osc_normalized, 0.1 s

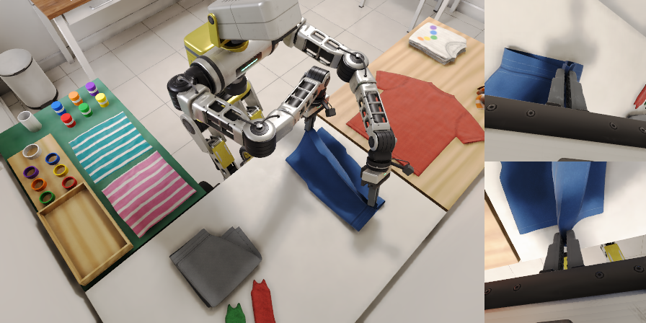R 338 71 136, 9 -8 -99, -5 -100 7, 7. L 659 4 88, 40 -40 -82, -5 -91 42, 5. Base. Camera 678 -571 1061, -38 34 -86, 71 70 -3

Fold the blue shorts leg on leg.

[0.004, 0.055, -0.057, 0.006, 0.012, -0.001, 0.87, 0.002, 0.034, -0.031, -0.030, -0.002, 0.000, 0.87, 0.000, 0.000, 0.000]
